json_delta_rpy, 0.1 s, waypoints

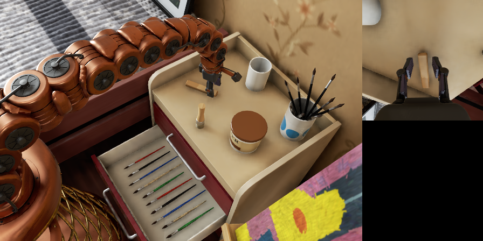R 806 -55 371, 14 -4 -99, -96 -26 -13, 46. Camera 113 -528 1369, 41 38 -83, 69 -72 1

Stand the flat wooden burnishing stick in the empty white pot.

{"arm": {"position": {"x": 4.1, "y": -1.3, "z": -22.0}, "rotation": {"roll": 0.8, "pitch": -0.7, "yaw": -0.5}, "grip": 0.06}}
